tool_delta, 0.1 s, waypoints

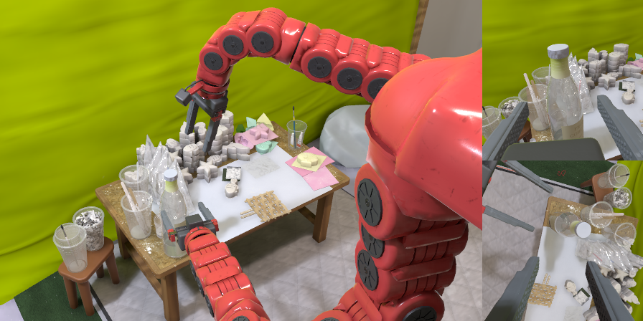R -82 690 973, -22 97 11, -66 -23 72, 54. L -118 862 912, -33 26 91, 94 0 35, 80. Camera 1099, 1 61 79, 100 -2 0

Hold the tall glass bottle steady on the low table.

R496492537500501500500 L463501510500500501500
